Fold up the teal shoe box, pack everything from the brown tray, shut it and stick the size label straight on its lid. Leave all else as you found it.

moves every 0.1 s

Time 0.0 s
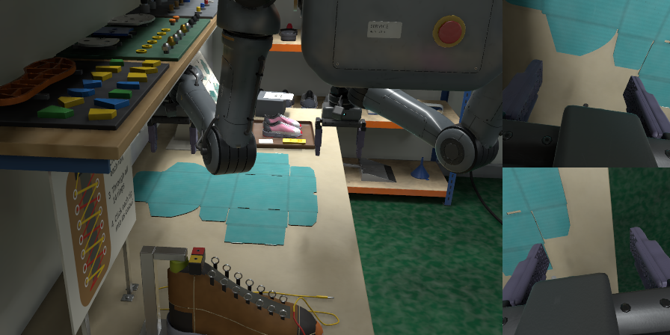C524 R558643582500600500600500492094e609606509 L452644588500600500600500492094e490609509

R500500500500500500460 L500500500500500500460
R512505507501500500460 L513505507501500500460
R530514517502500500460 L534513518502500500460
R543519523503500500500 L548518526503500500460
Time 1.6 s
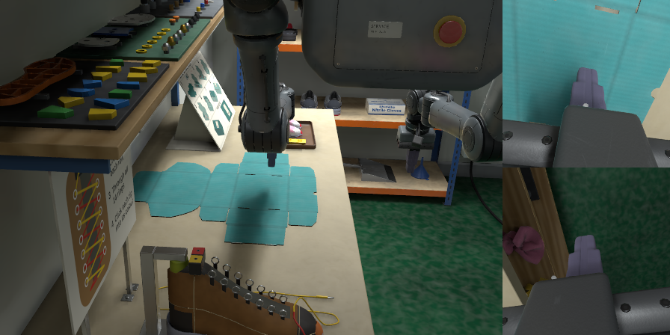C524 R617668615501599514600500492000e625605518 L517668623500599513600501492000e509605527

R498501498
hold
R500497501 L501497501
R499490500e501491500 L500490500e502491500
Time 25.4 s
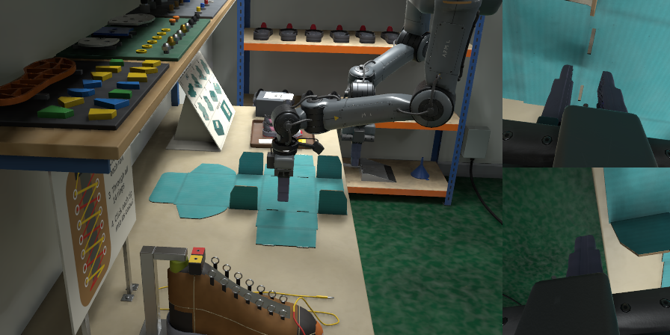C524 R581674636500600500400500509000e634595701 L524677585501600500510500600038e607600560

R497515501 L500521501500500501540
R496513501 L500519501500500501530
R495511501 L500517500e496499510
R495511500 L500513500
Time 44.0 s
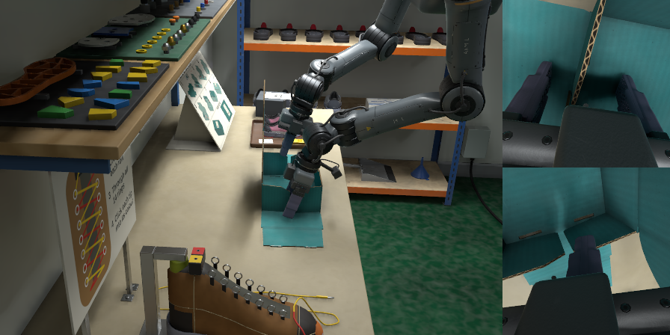C524 R527668641469595501405469504000e606594701 L527685585468595502505500600075e625597566

hold
hold
L501502501500500500460
L501502501500500500460
L501502501500500500460
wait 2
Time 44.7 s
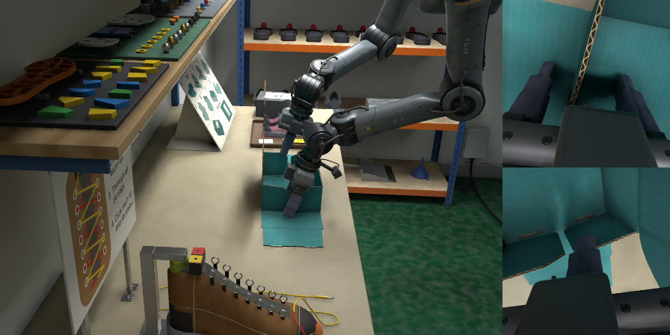C524 R527668641469595501405469504000e606594701 L527684585468595501505500600064e625597566

L500502500500500500460
L500503500500500500460
L501503499500500500465
hold
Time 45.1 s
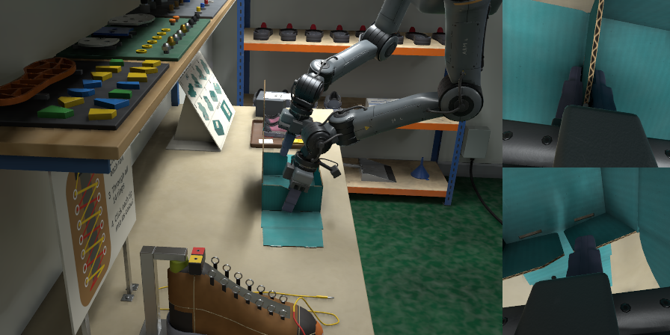C524 R527668641469595501405469504000e606594701 L527684586468595501504500600013e625597566

L502503499
hold
hold
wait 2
L502501502
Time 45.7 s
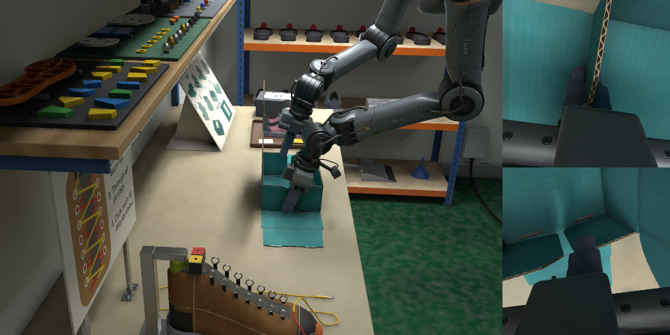C524 R527668641469595501405469504000e606594701 L527684585468595501504500600006e625597566

L501500502
hold
hold
L500499502
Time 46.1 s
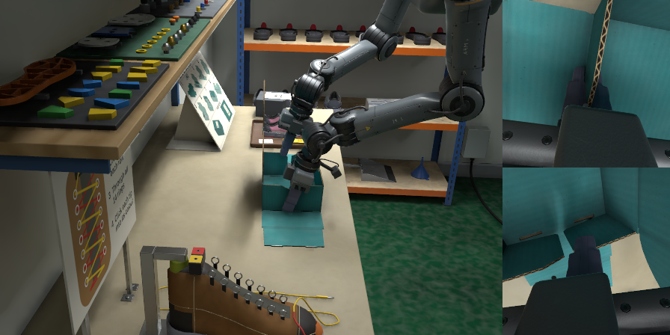C524 R527668641469595501405469504000e606594701 L527684585468595501504500600006e625597566

hold
hold
hold
L501503501
R501500502500501499500 L503506501
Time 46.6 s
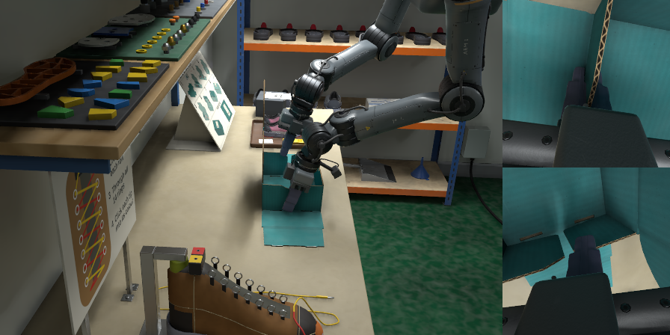C524 R527668641469595502405469504000e606594701 L527684585468595501504500600006e625597566

R504489511498509497500 L504508501
R508477523495519495500 L506511501
R510481539493530493500 L506512501
R511491551492539490500
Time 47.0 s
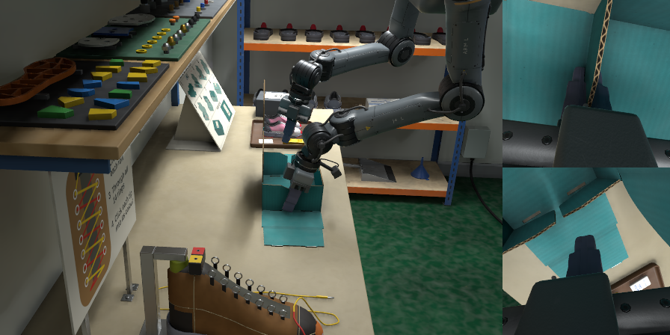C524 R529661650476597502408477532000e618597696 L527684585468595501504500600006e625597566

R512497556492544489500
R511502554493545490500
R509510551494546492500
R506519547496547493500
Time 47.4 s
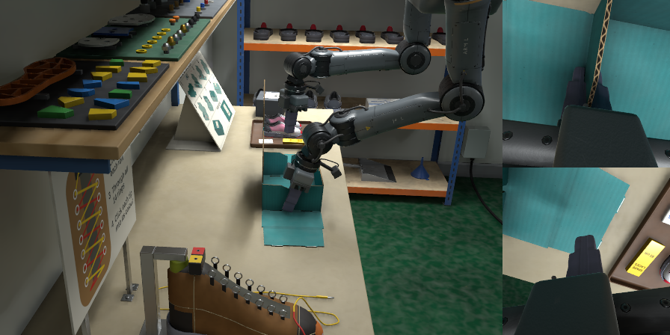C524 R534663676493600500456497590000e627600679 L527684585468595501504500600006e625597566

R504524545498547494500
R502524540498543495500
R502516524499527497500
R500505508
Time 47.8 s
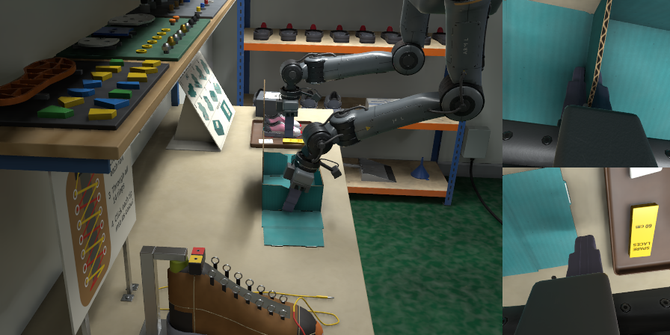C524 R535671689500600499505501600000e623600677 L527684585468595501504500600006e625597566

R501500502
hold
R501503501
R498517501501499499500
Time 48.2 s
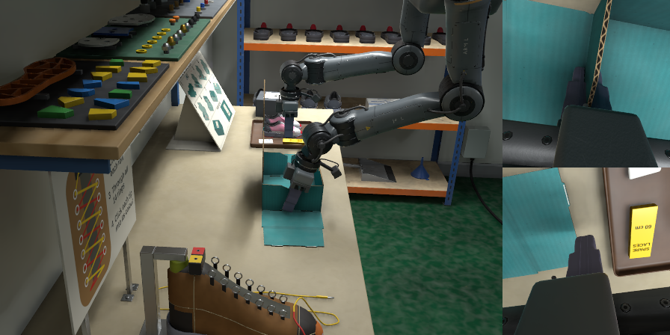C524 R535673689500600500504500600000e623600677 L527684585468595501504500600006e625597566

R497530502501498499500
R498531502
R501526500
R501516500
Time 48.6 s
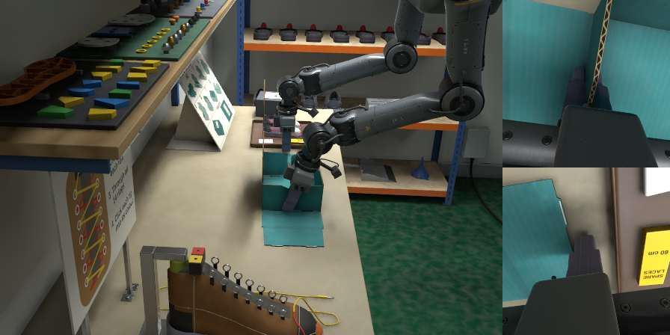C524 R533685689501600500503500600000e618600680 L527684585468595501504500600006e625597566

R502508499
R502503494
R501501489
R501501491
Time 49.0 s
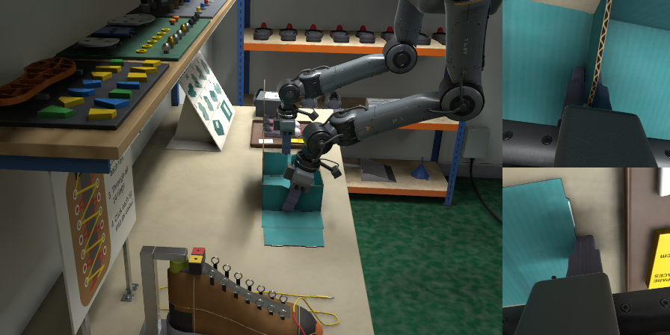C524 R533686687500600501503499600000e618600680 L527684585468595502505500600006e625597566

R502500495
R502499495
R502497495
R502493495
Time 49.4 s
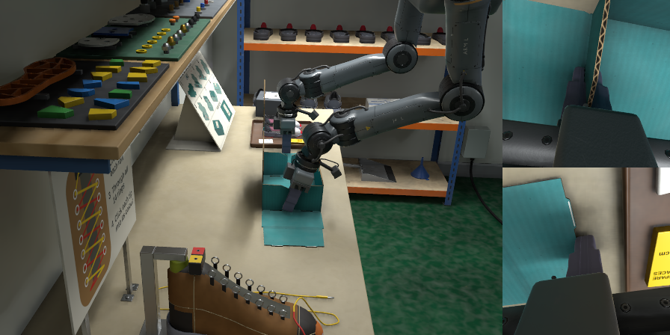C524 R533685687500600501503499600000e618600680 L527684586468595502505500600006e625597566

R502489496
R502485493
R502481490
R501479485
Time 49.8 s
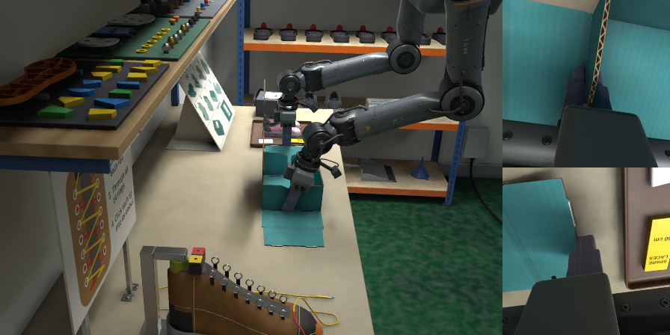C524 R533678685500600501503499600000e620600679 L527684585468595502504500600006e625597566

R501480481
R501483477
R501488473
R502495471
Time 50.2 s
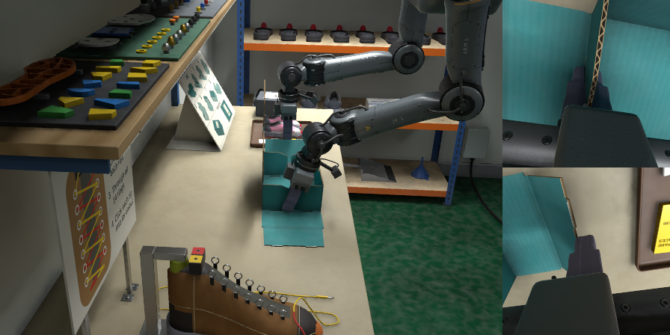C524 R533669677501600502503498600000e622600678 L527684586468595502505500600006e625597566

R502503471
R502509476
R501506488
R501504494
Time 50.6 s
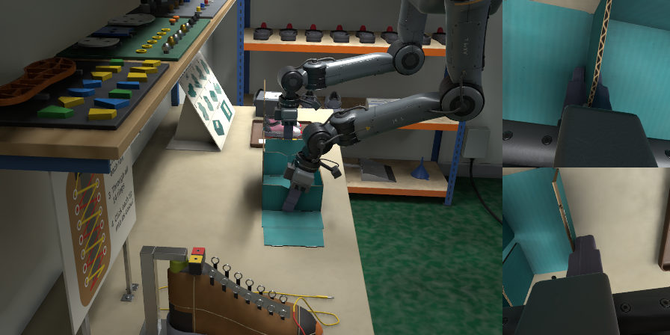C524 R533672669500600501503499600000e622600677 L527684585468595501504500600006e625597566

hold
hold
hold
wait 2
Re498500507
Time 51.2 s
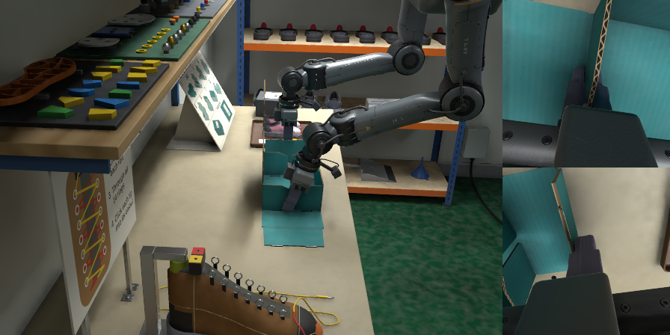C524 R533672668500600500503500600000e621600677 L527684585468595501504500600006e625597566

hold
Re495499508
Re493499509
Re492499509
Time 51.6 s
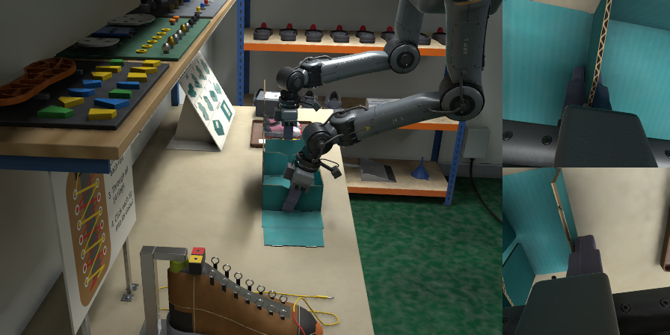C524 R533672668500600501503499600000e619600681 L527684585468595501504500600006e625597566

Re492499508
Re491499509
Re490499510
R501501500500500500500e489498511
